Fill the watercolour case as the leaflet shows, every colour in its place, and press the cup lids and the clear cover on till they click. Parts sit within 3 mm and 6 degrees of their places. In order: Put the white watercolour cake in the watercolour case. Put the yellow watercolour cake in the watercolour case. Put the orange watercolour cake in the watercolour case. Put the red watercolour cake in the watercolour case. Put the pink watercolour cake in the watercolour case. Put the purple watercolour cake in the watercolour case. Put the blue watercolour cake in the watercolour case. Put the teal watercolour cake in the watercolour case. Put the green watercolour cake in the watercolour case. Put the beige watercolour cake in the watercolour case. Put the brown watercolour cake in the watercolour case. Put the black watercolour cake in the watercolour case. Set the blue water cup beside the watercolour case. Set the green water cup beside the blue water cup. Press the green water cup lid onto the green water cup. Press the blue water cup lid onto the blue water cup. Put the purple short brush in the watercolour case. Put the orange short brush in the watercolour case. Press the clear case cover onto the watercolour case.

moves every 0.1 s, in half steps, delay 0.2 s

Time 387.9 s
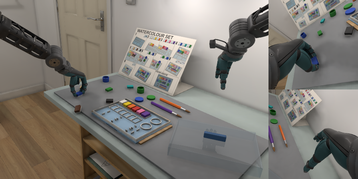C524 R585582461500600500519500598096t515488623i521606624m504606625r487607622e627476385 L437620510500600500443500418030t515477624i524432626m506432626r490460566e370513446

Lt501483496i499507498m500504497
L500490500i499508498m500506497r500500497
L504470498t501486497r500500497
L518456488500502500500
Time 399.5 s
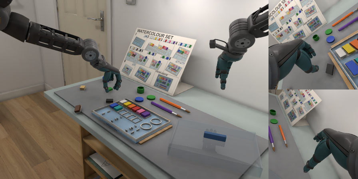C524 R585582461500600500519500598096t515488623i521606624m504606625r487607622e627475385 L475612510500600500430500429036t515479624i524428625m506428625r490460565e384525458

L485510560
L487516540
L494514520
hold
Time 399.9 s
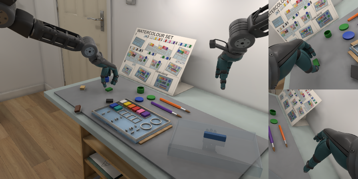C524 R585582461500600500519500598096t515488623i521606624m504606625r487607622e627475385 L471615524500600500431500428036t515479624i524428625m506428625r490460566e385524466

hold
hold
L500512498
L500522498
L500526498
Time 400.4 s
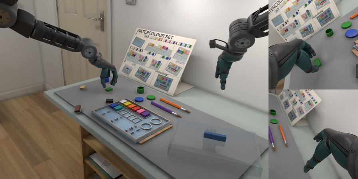C524 R585582461500600500519500598096t515488623i521606624m504606625r487607622e627475385 L471616524500600500431500428036t515479624i524428625m506428625r490460566e386524466

L502518500
L502512500
L500508500
hold
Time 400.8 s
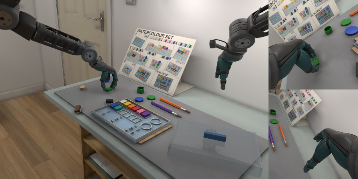C524 R585582461500600500519500598096t515488623i521606624m504606625r487607622e627475385 L471620524500600500431500427036t515479624i524428625m506428625r490460566e388526466

hold
hold
Lt500496500i500505500m500505500
hold
Lt500496500i500505500m500505500
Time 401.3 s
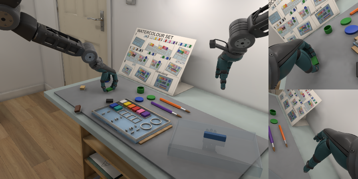C524 R585582461500600500519500598096t515488623i521606624m504606625r487607622e627475385 L471620524500600500431500428032t515477624i524430625m506430625r490460566e388526466

Lt500501500i500505500m500505500
Lt500496499i500502499m500502499
Lt501489498i499503499m500503499r500500498
Lt501483496i499504498m500504498r500500497
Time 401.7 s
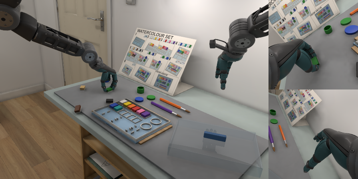C524 R585582461500600500519500598096t515488623i521606624m504606625r487607622e627475385 L471620524500600500431500428029t515477624i524433625m506433625r490460566e388526466

Lt501486497i499506499r500500497
L500490498t501486497i499508499m500507498r500500497
L500474498t501487497r500500497
L506460484r500500497
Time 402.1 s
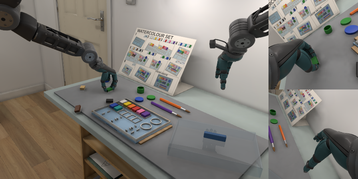C524 R585582461500600500519500598096t515488623i521606624m504606625r487607622e627475385 L471619524500600500431500428027t515475624i523432626m507432625r490459562e388526466

L513458462500502500500r500500497
L526468431
L530482407500504500500r500499498e493506452
L537494393e501512442
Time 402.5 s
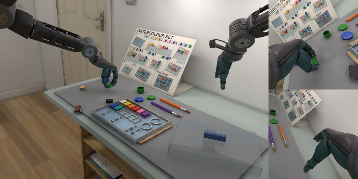C524 R585582461500600500519500598096t515488623i521606624m504606625r487607622e627475385 L474612517500600500430500428027t515475624i523433626m507433625r490459558e385524462

L539498389500504500500
L541500387500504500500r500499499
L539500387500504500500
L537500395500504500500
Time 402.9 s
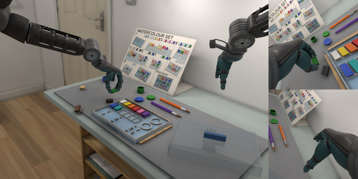C524 R585582461500600500519500598096t515488623i521606624m504606625r487607622e627475385 L481611495500600500429500430027t515475624i523433626m507433625r490458557e386527449

L532500403
L530502417500504500500
L526504427
L519510446
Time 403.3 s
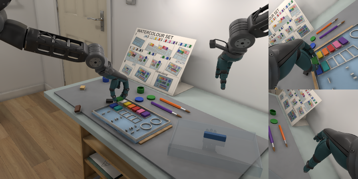C524 R585582461500600500519500598096t515488623i521606624m504606625r487607622e627475385 L489612474500600500427500432027t515475624i523433626m507433625r490458557e389528436

L511516462
L504516480
L502510492
hold
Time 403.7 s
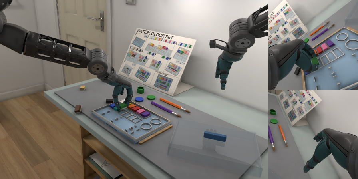C524 R585582461500600500519500598096t515488623i521606624m504606625r487607622e627475385 L491614467500600500427500432027t515475624i523433626m507433625r490458557e392529429

hold
hold
L500508500
L500516500
L500518500
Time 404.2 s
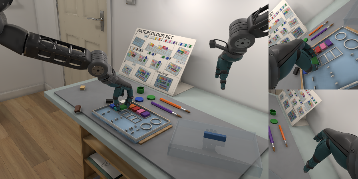C524 R585582461500600500519500598096t515488623i521606624m504606625r487607622e627475385 L491614467500600500427500432027t515475624i523433626m507433625r490458557e393529429

L500514500
L500510500
L500506500
hold
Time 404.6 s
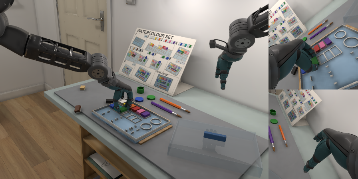C524 R585582461500600500519500598096t515488623i521606624m504606625r487607622e627475385 L491618467500600500427500432027t515475624i523433626m507433625r490458557e394530429

L498502500
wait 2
Lt501493499i500504499m499503499
L498500498t500501500i500501500m500501500
L496500498t500502500i500498500m500498500
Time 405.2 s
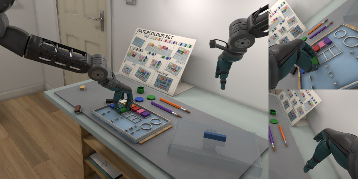C524 R585582461500600500519500598096t515488623i521606624m504606625r487607622e627475385 L491618467500600500427500432028t515475624i523433626m507433625r490458557e394530429

L494496498t500504500i500496500m500496500
L492482504i500496500e484494512
L486470514t500501500m500498500
L469470537500492500500i500498500m500498500
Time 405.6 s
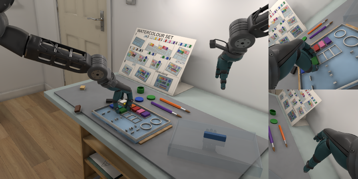C524 R585582461500600500519500598096t515488623i521606624m504606625r487607622e627476385 L490618467500600500427500432034t515478624i524429626m507429626r490458557e393529429

L451480557500484500500m500499500r500501504
L436490574500476500500r500502506
L428496584500472500500i500500499r500502506
L426500588500466500500r500501505
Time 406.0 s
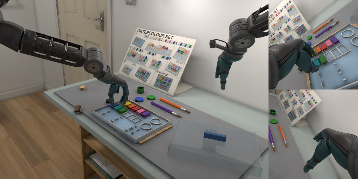C524 R585582461500600500519500598096t515488623i521606624m504606625r487607622e627475385 L483612475500600500431500427037t515479624i524427626m507427626r490458559e386526432

L426502586500464500500e484488510
L428502584500462500500r500500502e488492508
L428500586502462502500e492496508
L426500584502462502500r500500501
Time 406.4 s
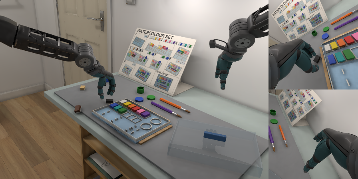C524 R585582461500600500519500598096t515488623i521606624m504606625r487607622e627475385 L468612492500600499450500413037t515479624i524427625m506427626r490460565e383523435

L426500584500464500500
L426500586500466500500
L428500586500466500500
L432502578502470502500
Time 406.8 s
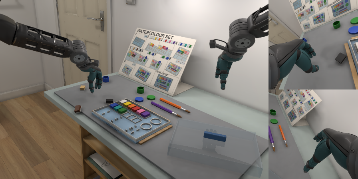C524 R585582461500600500519500598096t515488623i521606624m504606625r487607622e627475385 L454612509501600499474500403037t515479624i524427625m506427626r490460566e382523437

L440504571502476502500
L455510553500484500500
L469516537500490500500
L484514518
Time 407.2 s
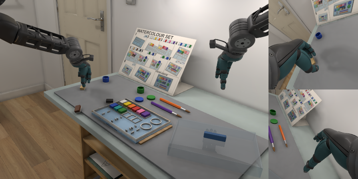C524 R585582461500600500519500598096t515488623i521606624m504606625r487607622e627475385 L441613524500600500493500400037t515479624i524427625m506427626r490460566e383524441

hold
L500500500
hold
hold
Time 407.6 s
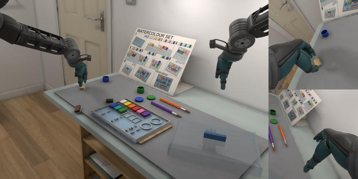C524 R585582461500600500519500598096t515488623i521606624m504606625r487607622e627475385 L438615528500600500496500400037t515479624i524427625m506427626r490460566e383525442

L500512500500498500500e504504504
L500522500500494500500
L502524500
L502518498
L500514498
L500508500
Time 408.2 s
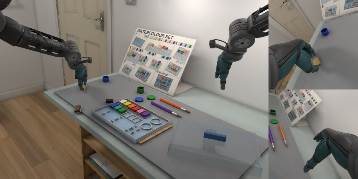C524 R585582461500600500519500598096t515488623i521606624m504606625r487607622e627476385 L438619528500600500498500400037t515479624i524427625m506427626r490460566e386527442

hold
hold
L498500500
hold
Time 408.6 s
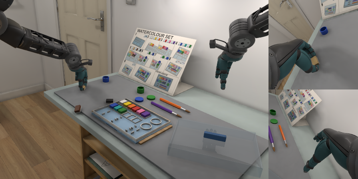C524 R585582461500600500519500598096t515488623i521606624m504606625r487607622e627476385 L438620528500600500498500400037t515479624i524427625m506427626r490460566e386527442

hold
Lt500496500i500504500m500506500
hold
Lt500496500i500504500m500506500
Lt500501500i500504500m500501499
Li500504500
Lt500498499i500499500m500502499
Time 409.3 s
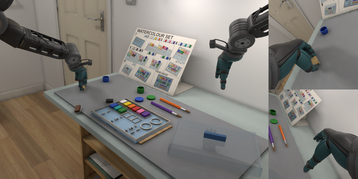C524 R585582461500600500519500598096t515488623i521606624m504606625r487607622e627476385 L438620528500600500498500400030t515477624i524431625m507432626r490460566e386527442

Lt501490498i500501499m500505499r500500499
Lt501485497i499503499m500507498r500500497
L502490500t501485497i499506499m499508498
L504470498r500500497
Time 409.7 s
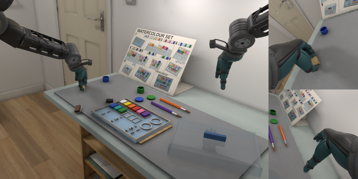C524 R585582461500600500519500598096t515488623i521606624m504606625r487607622e627476385 L438620528500600500498500400029t515476624i524431625m507433625r490460565e386527442

L514456484500504500500t500487497r500500497
L533456461500512500500i499506498m500508497
L556470435500520500500r500500497
L570486420500526500500e495492474
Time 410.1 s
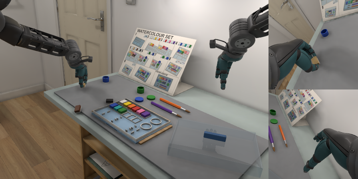C524 R585582461500600500519500598096t515488623i521606624m504606625r487607622e627476385 L439614526500600500497500400027t515475624i523432625m506433626r490460561e383525440

L578496412500530500500i500506499r500499497e501496478
L578500412500532500500
L578500412498534500500
L576500412498536500500r500499499
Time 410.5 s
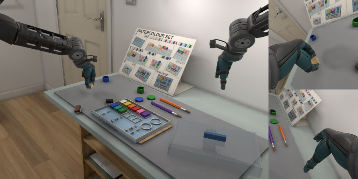C524 R585582461500600500519500598096t515488623i521606624m504606625r487607622e627475385 L453611510500600501478500402027t515475624i523432625m506433625r490459558e383524435

L576498414500538498500
L576500414500536498500
L576500414498536500500r500499499
L578500414498534500500e518512500
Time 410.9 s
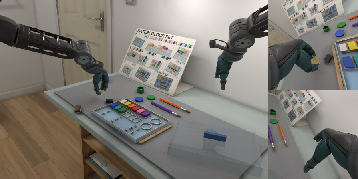C524 R585582461500600500519500598096t515488623i521606624m504606625r487607622e627476385 L469611492500600500455500411027t515475624i524432625m506433625r490458557e385524431

L576500416500532500500
L572500418500530500500
L566502424500524500500
L556504435498518498500
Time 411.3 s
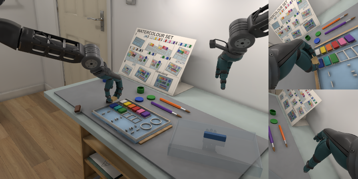C524 R585582461500600500519500598096t515488623i521606624m504606625r487607622e627476385 L486611473499600500434500425027t515475624i524432625m506433625r490457556e390527430

L543508451498512498500
L529514467500508500500
L516516482
L508510492
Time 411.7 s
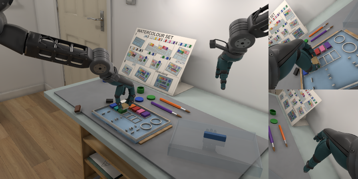C524 R585582461500600500519500598096t515488623i521606624m504606625r487607622e627476385 L494612463500600500427500432027t515475624i524432625m506433625r490457556e395530427

hold
hold
hold
L498508502500502500500
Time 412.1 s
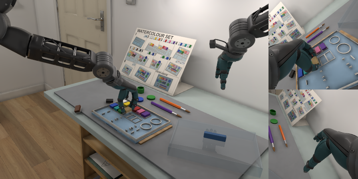C524 R585582461500600500519500598096t515488623i521606624m504606625r487607622e627475385 L496614461499600500426500432027t515475624i524432625m506433625r490457556e396530426

L498518504500506500500
L498520502
L500516500
L500510498
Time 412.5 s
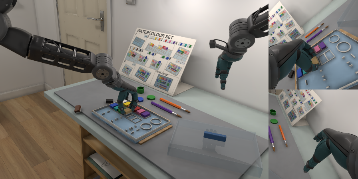C524 R585582461500600500519500598096t515488623i521606624m504606625r487607622e627475385 L496617462499600500425500434027t515475624i524432625m506433625r490457556e397531428

hold
L500502500
L500502500
hold
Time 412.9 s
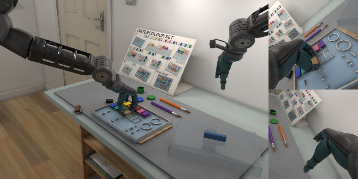C524 R585582461500600500519500598096t515488623i521606624m504606625r487607622e627475385 L496618462499600500425500434027t515475624i524432625m506433625r490457556e397531427

hold
Le496504518
Le491506540
Le489506556
Le491504560
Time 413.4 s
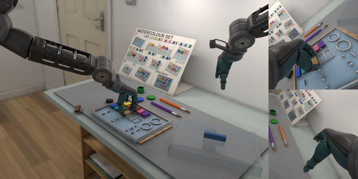C524 R585582461500600500519500598096t515488623i521606624m504606625r487607622e627476385 L496618462499600500425500434027t515475624i524432625m506433625r490457556e396531431

Lt500490498i499504499m500506498e493504556
L498500500t500497499i500501499m500502499
Lt500501500i500499500m500499500
L498500496t500503500i500497500m500497500
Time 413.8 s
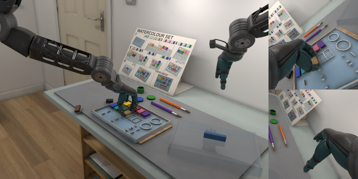C524 R585582461500600500519500598096t515488623i521606624m504606625r487607622e627476385 L496618462499600501425500434028t515475624i523432625m507433625r490457556e394532440

L496496498t500503500i500497500m500497500
L490482500
L478470503500498500500t500501500e472484509
L456472507500490494500
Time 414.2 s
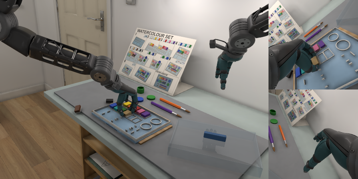C524 R585582461500600500519500598096t515488623i521606624m504606625r487607622e627476385 L495618462499600500425500434034t515478624i524429625m507430625r490457556e393531440

L434482510498480488500m500498500r500501502
L416492512498470482500r500501505
L410498516501462478500i500499500r500501505
L408500516505458476500r500501506e453446443
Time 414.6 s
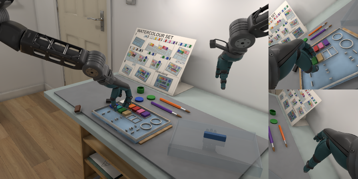C524 R585582461500600500519500598096t515488623i521606624m504606625r487607622e627475385 L485613463504600500431503428036t515479624i524428625m507428625r490458557e383524438

L408502514505456476500r500501505e463450445
L410502512507456476500r500501504e469456457
L412502512509456476500i500500501e477464467
L412502512513456476500e481470478
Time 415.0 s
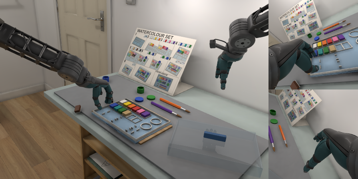C524 R585582461500600500519500598096t515488623i521606624m504606625r487607622e627475385 L465613467522597506459515410037t515479624i524428625m507427625r490460565e374514428

L414502512513458476500
L418504512512462480500
L426508510510468484500
L446518507508478490500
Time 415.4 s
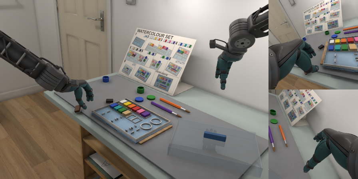C524 R585582461500600500519500598096t515488623i521606624m504606625r487607622e627475385 L448613470533592522489527404037t515479624i524428626m507427625r490460566e371508425

L466524505506486494500
L486518504
hold
hold
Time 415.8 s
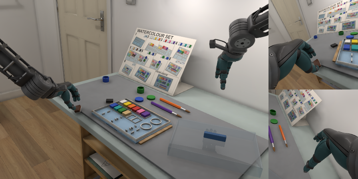C524 R585582461500600500519500598096t515488623i521606624m504606625r487607622e627476385 L440616471534589530501531405037t515479624i524428626m507427625r490460566e371509425

hold
hold
L506512502
L510522504
L512524506
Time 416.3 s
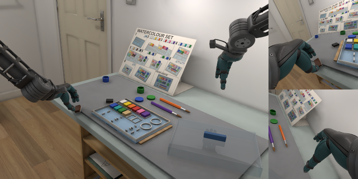C524 R585582461500600500519500598096t515488623i521606624m504606625r487607622e627476385 L440617471534589530501531405037t515479624i524428626m507427625r490460566e372510425

L508518506
L502512504
L502508502
hold
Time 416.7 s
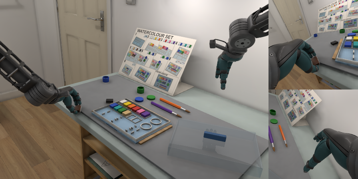C524 R585582461500600500519500598096t515488623i521606624m504606625r487607622e627476385 L442621472534589530501531405037t515479624i524428626m507427625r490460566e375513425

hold
hold
Lt500495500i500506500m500505500
hold
Li500507499m500505500
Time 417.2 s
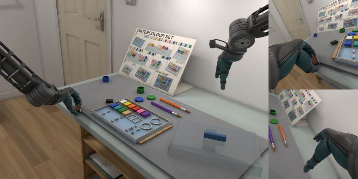C524 R585582461500600500519500598096t515488623i521606624m504606625r487607622e627476385 L442621473534589530501531405034t515478624i524429626m507428625r490460566e375514425

Lt500501500i500502499m500501500
Lt500495499i499504499m500502499
Lt501488498i499506499m499504498r500500497
L500496500t501484496i499508498m499506497
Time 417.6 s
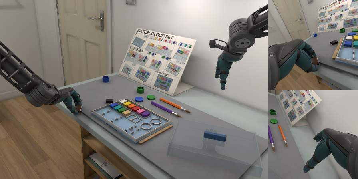C524 R585582461500600500519500598096t515488623i521606624m504606625r487607622e627476385 L442621473534589530502531405030t515477624i524433625m507432625r490460566e375514425

L502480500m500506498r500500497
L506464498i499509498m500507498r500500497
L524454495496508504500t502486497
L548456489492518508500r500500497
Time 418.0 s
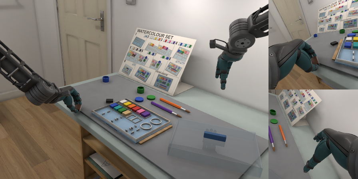C524 R585582461500600500519500598096t515488623i521606624m504606625r487607622e627476385 L443617472534589529501531405027t515475624i524433626m506432625r490460561e373512424

L572470486490528512500
L587486480490534516500i499508498m500506498r500499497
L593496478490538520500
L593498478489540522500
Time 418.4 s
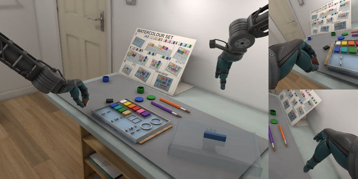C524 R585582461500600500519500598096t515488623i521606624m504606625r487607622e627476385 L458612468530594517480523405027t515476624i524434626m507433625r490459558e373510424

L591498480491540522500r500499499
L591498480493542522500e529540533
L591498478493542524500e535546545
L591498478495540524500t501485496r499499499e541550549
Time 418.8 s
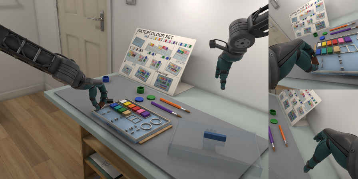C524 R585582461500600500519500598096t515488623i521606624m504606625r487607622e627476385 L473612464520598506455514412027t515475624i524434626m507433625r490458557e379517425

L589498476497538522500
L583500476500534518500
L573502480500526516500
L562506483500520512500
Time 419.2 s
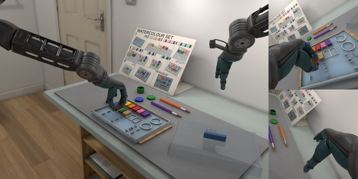C524 R585582461500600500519500598096t515488623i521606624m504606625r487607622e627476385 L490612459505600501433504426027t515475624i524434626m507433625r489457556e388527433

L544512487500512506500
L528518493500506502500
L512514496
hold
